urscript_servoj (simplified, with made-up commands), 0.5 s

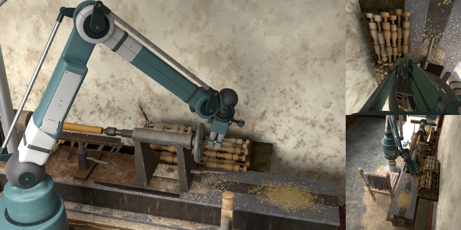R joints -7 30 133 24 88 -149, 819 215 178, -1 41 -91, -43 -83 -37, 14. Torso joints 174. Camera 247 -1465 1274, 19 86 -48, 97 -23 -1
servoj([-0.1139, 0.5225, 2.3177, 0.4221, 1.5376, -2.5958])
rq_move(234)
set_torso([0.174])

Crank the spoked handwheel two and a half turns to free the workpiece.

servoj([-0.0817, 0.4040, 2.1765, 0.4350, 1.5490, -2.6237])
rq_move(255)
